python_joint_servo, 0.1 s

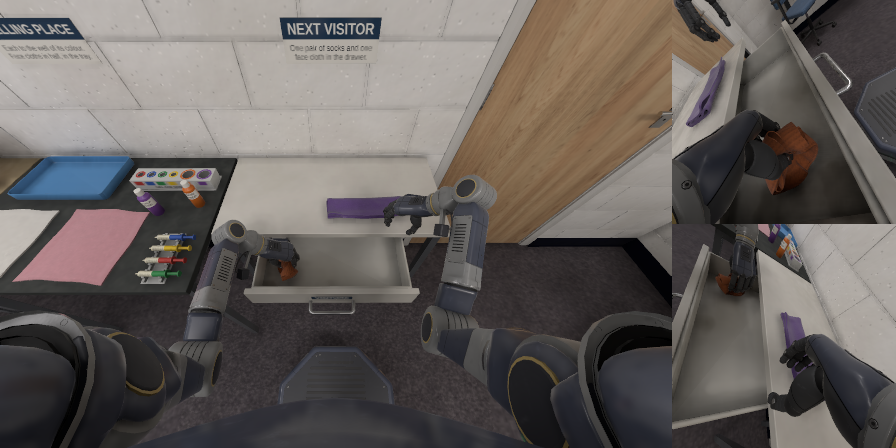R joints 11 25 4 89 36 -99 -64, 497 -192 884, 3 3 -100, 51 86 4, 50, tips 15 15 124, 21 79 125, 4 79 125, -12 80 121, -27 82 109. L joints 45 18 -45 74 50 -83 -86, 433 169 736, 0 -1 -100, -17 99 -1, 2, tips 17 -42 122, 22 -60 125, 4 -58 124, -13 -54 122, -28 -56 109. Torso joints 609. Base. Head 0 55. Camera 106 0 1459, 57 0 -82, 0 -100 0
right.servo_j([0.197, 0.436, 0.070, 1.548, 0.631, -1.725, -1.121])
right.gripper.move(0.050)
right.move_thumb(0.015, 0.015, 0.124)
right.move_index(0.021, 0.079, 0.125)
right.move_middle(0.004, 0.079, 0.125)
right.move_ring(-0.012, 0.080, 0.121)
right.move_little(-0.027, 0.082, 0.109)
left.servo_j([0.788, 0.315, -0.783, 1.289, 0.873, -1.450, -1.500])
left.gripper.move(0.002)
left.move_thumb(0.017, -0.042, 0.122)
left.move_index(0.022, -0.060, 0.125)
left.move_middle(0.004, -0.058, 0.124)
left.move_ring(-0.013, -0.054, 0.122)
left.move_little(-0.028, -0.056, 0.109)
torso.move(0.609)
base.move(0.000, 0.000, 0.000)
head.move(0.001, 0.961)

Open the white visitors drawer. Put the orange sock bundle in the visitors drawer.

right.servo_j([0.207, 0.580, 0.049, 1.315, 0.643, -1.688, -1.247])
right.gripper.move(0.049)
right.move_middle(0.004, 0.080, 0.125)
right.move_ring(-0.013, 0.080, 0.122)
left.servo_j([0.783, 0.313, -0.782, 1.265, 0.874, -1.430, -1.517])
left.gripper.move(0.000)
left.move_thumb(0.018, -0.063, 0.112)
left.move_index(0.020, -0.044, 0.119)
left.move_middle(0.004, -0.052, 0.121)
